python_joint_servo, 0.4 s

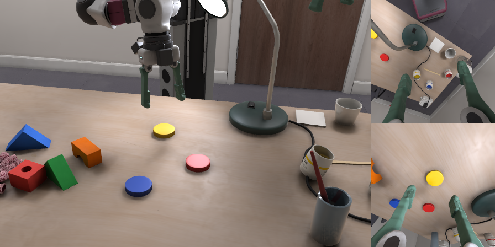R joints -10 53 128 47 -94 37, 339 -411 99, 21 -3 -98, 17 98 0, 75. L joints 96 -6 23 -161 111 -149, 522 -77 319, 0 0 -100, 0 100 0, 100. Torso joints 734. Camera 1047 -880 533, -68 52 -51, 60 80 2
right.servo_j([-0.170, 0.918, 2.241, 0.818, -1.647, 0.640])
right.gripper.move(0.075)
left.servo_j([1.675, -0.101, 0.403, -2.803, 1.929, -2.597])
left.gripper.move(0.100)
torso.move(0.734)

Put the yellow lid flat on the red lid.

right.servo_j([-0.174, 0.947, 2.255, 0.841, -1.638, 0.662])
left.servo_j([1.699, -0.095, 0.375, -2.794, 1.924, -2.600])
torso.move(0.690)
